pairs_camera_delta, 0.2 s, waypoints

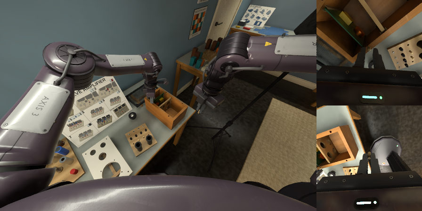R 202 18 506, 0 62 79, 55 66 -52, 7. L -41 -36 696, 0 62 79, 0 79 -62, 18. Base. Head 0 52. Camera 1509, 0 -61 -79

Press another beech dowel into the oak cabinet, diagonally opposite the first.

R: position x=-1 y=-1 z=+1 rotation rx=-0.1 ry=+0.3 rz=+0.4 grip=-6 | L: position x=-12 y=-9 z=-32 rotation rx=+0.2 ry=+0.1 rz=-0.3 | base forward=+0 left=+0 turn_left=+0.0 | head pan=-0.2 tilt=-0.1
